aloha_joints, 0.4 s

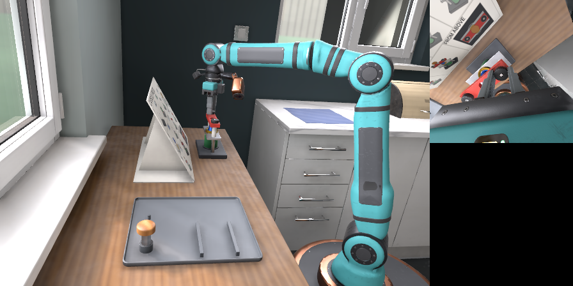R joints 39 7 88 0 85 171, 581 -417 155, 0 0 -100, -49 -87 0, 27. Camera 784 800 473, -17 -92 -35, -98 16 8
[0.675, 0.116, 1.544, -0.004, 1.481, 2.983, 0.25]

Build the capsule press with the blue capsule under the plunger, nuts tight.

[0.676, 0.117, 1.543, -0.004, 1.484, 2.949, 0.34]
